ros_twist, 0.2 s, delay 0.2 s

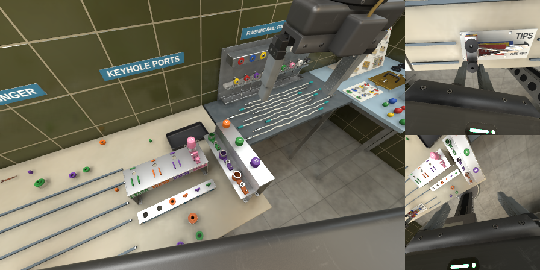R 328 -206 522, 0 0 -100, 0 -100 0, 110. L 41 568 103, 0 0 -100, 3 -100 0, 24. Base. Camera 125 -10 689, 61 -9 -79, -14 -99 0

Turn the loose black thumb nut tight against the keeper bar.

right_twist: {linear: {x: 0.000, y: 0.000, z: 0.000}, angular: {x: 0.00, y: 0.00, z: 0.00}}
right_gripper: {position: 0.110}
left_twist: {linear: {x: 0.001, y: 0.003, z: 0.000}, angular: {x: 0.01, y: 0.03, z: -1.91}}
left_gripper: {position: 0.019}
cmd_vel: {linear: {x: 0.000, y: 0.000}, angular: {z: 0.00}}
